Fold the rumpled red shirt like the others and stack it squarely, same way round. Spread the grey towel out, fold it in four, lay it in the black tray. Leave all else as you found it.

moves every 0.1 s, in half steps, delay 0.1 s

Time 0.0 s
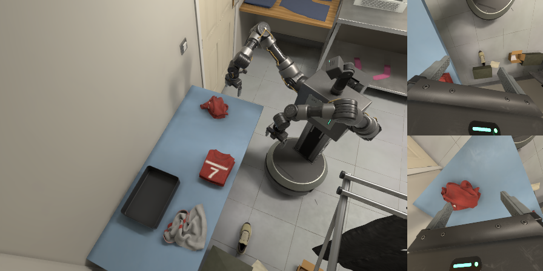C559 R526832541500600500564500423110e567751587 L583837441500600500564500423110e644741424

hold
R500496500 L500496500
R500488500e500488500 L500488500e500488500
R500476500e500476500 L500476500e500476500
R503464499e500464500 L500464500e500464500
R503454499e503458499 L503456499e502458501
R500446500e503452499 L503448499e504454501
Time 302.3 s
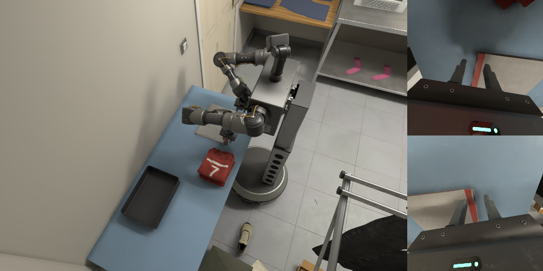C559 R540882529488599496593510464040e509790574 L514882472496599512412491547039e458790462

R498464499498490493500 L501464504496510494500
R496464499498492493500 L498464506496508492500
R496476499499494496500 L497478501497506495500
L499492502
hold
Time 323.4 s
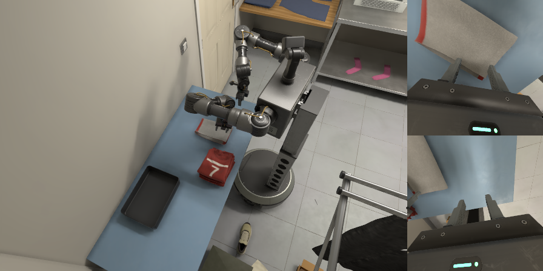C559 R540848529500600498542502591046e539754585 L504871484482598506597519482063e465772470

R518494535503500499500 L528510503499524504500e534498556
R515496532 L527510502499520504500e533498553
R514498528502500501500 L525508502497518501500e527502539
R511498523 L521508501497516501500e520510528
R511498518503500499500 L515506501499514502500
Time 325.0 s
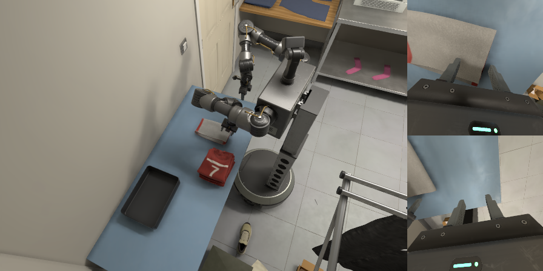C559 R545847539500600500542500591046e546752594 L513879485480598509588522459065e474780483

L498532499
L500524500
L500514500
hold
L500500500
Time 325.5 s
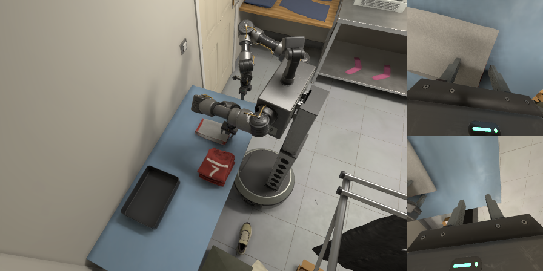C559 R545847539500600500542500591046e546752594 L513886485481598509589521460065e473787479

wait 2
L500500500
L500504500
L500506500
L500506500
L500506500
L500506500
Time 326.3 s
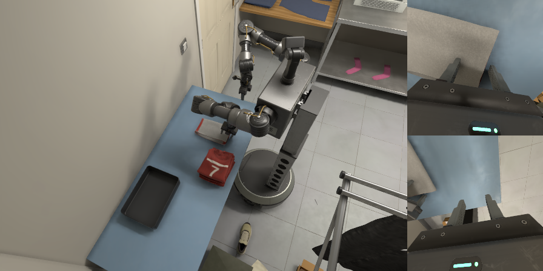C559 R545847539500600500542500591046e546752594 L513887485481598509589521460065e473788479

L500506500
hold
hold
L500506500502500501495
L497506501
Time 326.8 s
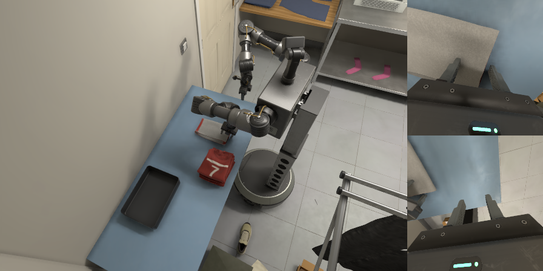C559 R545847539500600500542500591046e546752594 L513888485481598509589521459065e472788478

L495506503501500503489
L492504504503500505500
L492504504503500505492
L490504505504500508490
L491504503504500508495
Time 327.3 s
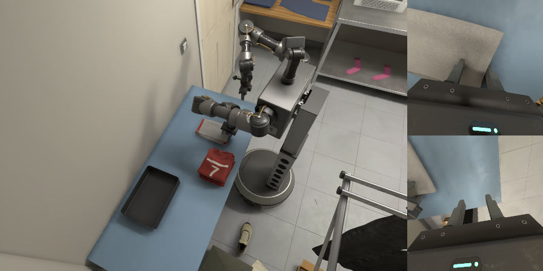C559 R546847539500600500542500591046e546752594 L512888486479597510588523460046e473789479

L491504503505500510500
L491504503505500510493
L488506504504500512500
L491504503504500512494
L488504504506500513500
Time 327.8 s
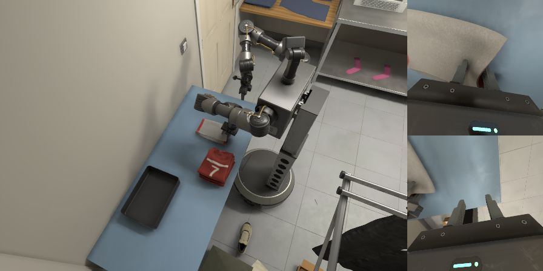C559 R546847539500600500542500591046e546752594 L510888486472595513587531461035e477790484

L490504505505500510493
L487504506
L491502503501500503493
L491504503
L493504502500500500491
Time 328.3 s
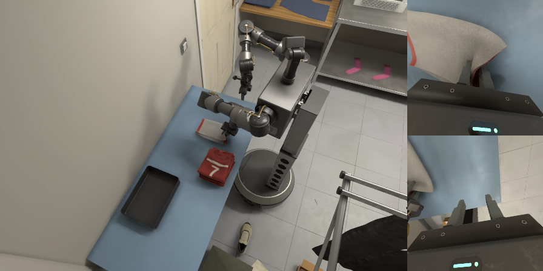C559 R546847539500600500542500591046e546752594 L508888487466593516584538462018e482791489

hold
L496506501
L496506501
L497504501500500500492
hold
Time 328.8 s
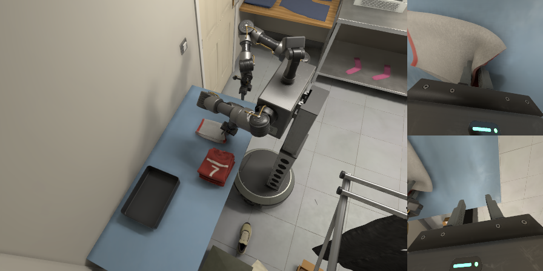C559 R546847539500600500542500591046e546752594 L508888488466592516584538462015e481791488

L498506499500500500493
L498506499500500500493
L498506499500500500493
hold
hold
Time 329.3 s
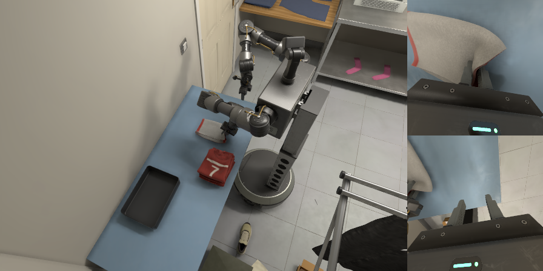C559 R546847539500600500542500591046e546752594 L508887488465592517584539462014e482791489

hold
hold
L498504499
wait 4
L496496501e497490501
L491490503e494476504
L488484504499500497500e494460504
L486478504e491456501
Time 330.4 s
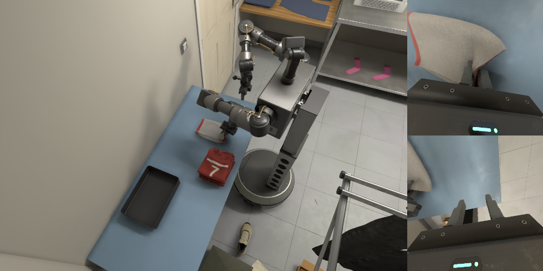C559 R545847539500600500542500591046e546752594 L506886488465592517584538462013e481788490

L485468506
L485464508498500499500
L482460509
L478458510
L478454510499498497500
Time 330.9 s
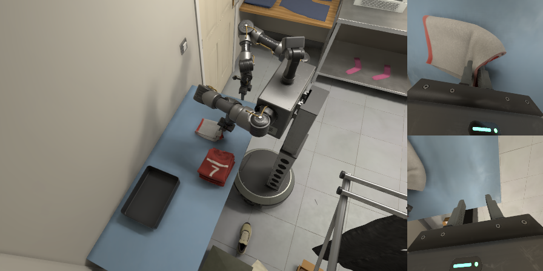C559 R545847539500600500542500591046e546752594 L502877490466593515584537461013e478777489

L476452509498498493500
L475450511496498492500e456448441
L475448511496498492500e461444439
L475446511499498491500
L475444513499498491500
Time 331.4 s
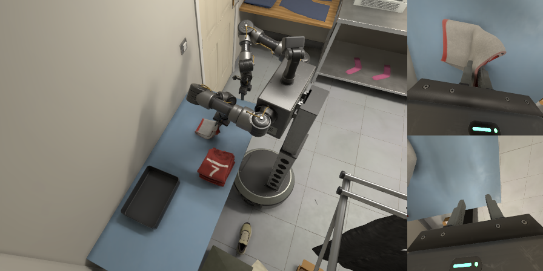C559 R545847539501600500542500591046e546752594 L496865493470595513587532462013e470763478

L475444511497498491500
L476444509497498491500
L477442507497498491500
L479442506497496491500
L482444504497494491500
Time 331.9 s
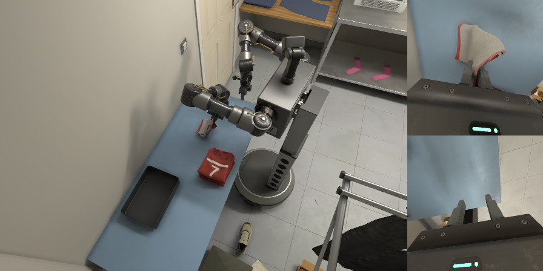C559 R545847539501600500542500591046e546752594 L490850495477597510589525463013e464748464

L482444503497492491500
L482446503497492491500
L485446501496492492500e506452464
L487448500498492493500e507456466
L487450500498492493500e507462466
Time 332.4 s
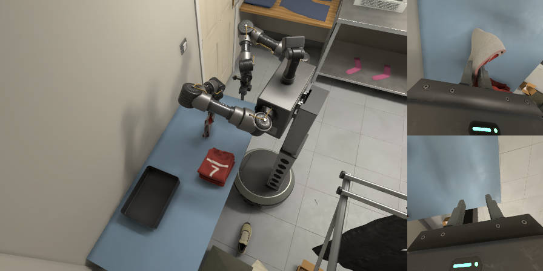C559 R545847539500600500542500591046e546752594 L485836496484598507593518468013e463736453

L487456500498492493500e504468468
L490460499498492493500
L492464499498494493500
L492466499498494493500
L494472498
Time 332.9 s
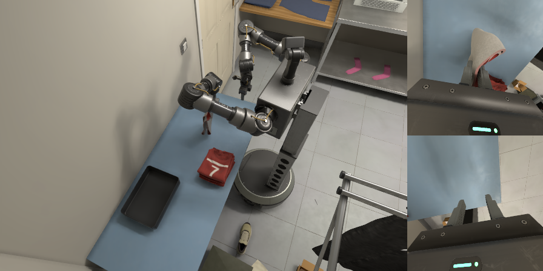C559 R545847539500600500542500591046e546752594 L483826496489599505596512473013e465728446

L496478499499496497500
L498488499
L500494500499498497500
hold
hold
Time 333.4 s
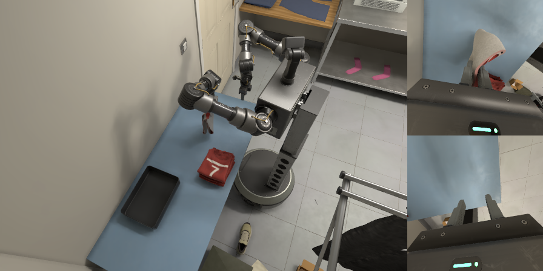C559 R545847539500600500542500591046e546752594 L482822495491600504596509475013e466725443

hold
hold
hold
hold
hold
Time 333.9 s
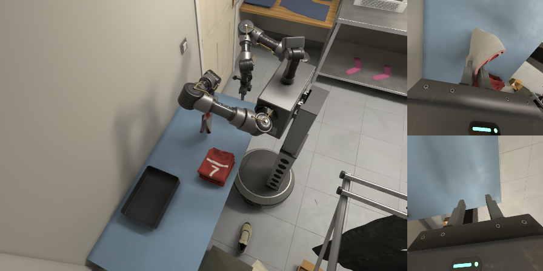C559 R545847539501600500542500591046e546752594 L482822495491600504596509475013e466725443

hold
hold
hold
L500500500
hold
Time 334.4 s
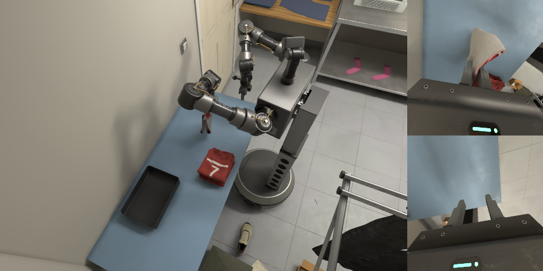C559 R545847539501600500542500591046e546752594 L482822495491600504596509475013e466725443

hold
hold
hold
hold
hold
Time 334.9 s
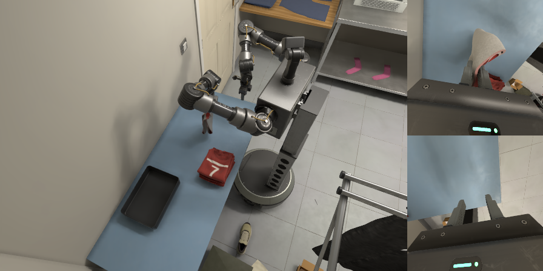C559 R545847539501600500542500591046e546752594 L482822495491600504596509475013e466726443

hold
hold
hold
hold
hold
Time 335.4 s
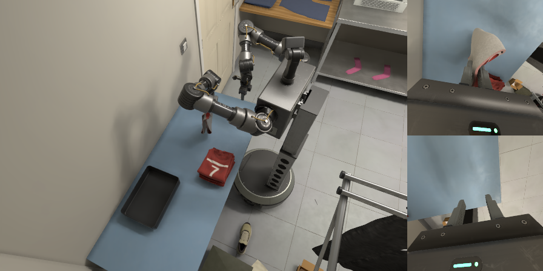C559 R545847539501600500542500591046e546752594 L482822495491600504596509475013e466726443

hold
hold
hold
hold
hold
